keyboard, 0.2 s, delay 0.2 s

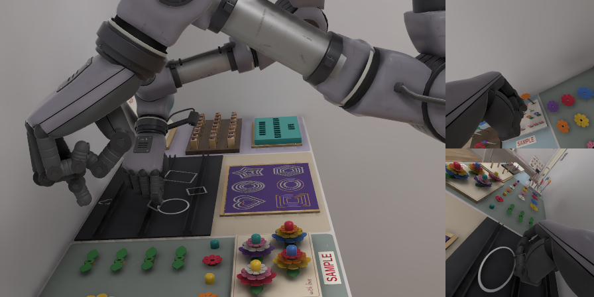R -160 470 1168, 0 100 0, -18 0 -98, 0, tips 15 40 108, 21 50 109, 5 43 64, -12 41 57, -28 39 52. L -148 217 575, 0 100 0, 99 0 12, 0, tips 21 -44 80, 20 -47 125, 5 -44 74, -11 -40 66, -27 -37 59. Base. Camera 500, -2 30 95, 100 7 0

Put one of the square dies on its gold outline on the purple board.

R> a3 w3 e8
